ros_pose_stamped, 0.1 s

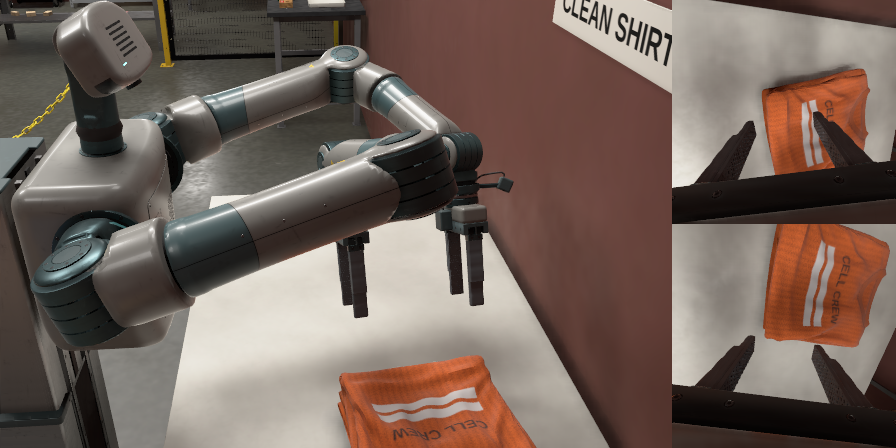R 438 29 1024, 6 -36 -93, 12 -92 37, 84. L 647 47 1023, 5 -37 -93, 12 -92 37, 85. Base. Camera 332 -958 1733, 7 87 -48, 100 -8 -1
right_pose: {position: {x: 0.4383, y: 0.0292, z: 1.0237}, orientation: {x: 0.980, y: 0.067, z: 0.017, w: 0.187}}
right_gripper: {position: 0.0844}
left_pose: {position: {x: 0.6472, y: 0.0472, z: 1.0229}, orientation: {x: 0.980, y: 0.066, z: 0.013, w: 0.188}}
left_gripper: {position: 0.0847}
base: {forward: 0.0000, left: 0.0000, turn_left: 0.000}

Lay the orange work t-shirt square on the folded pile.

right_pose: {position: {x: 0.4395, y: 0.0206, z: 1.0506}, orientation: {x: 0.983, y: 0.063, z: 0.014, w: 0.174}}
right_gripper: {position: 0.0874}
left_pose: {position: {x: 0.6482, y: 0.0380, z: 1.0502}, orientation: {x: 0.983, y: 0.066, z: 0.012, w: 0.171}}
left_gripper: {position: 0.0877}
base: {forward: 0.0001, left: 0.0001, turn_left: 0.000}
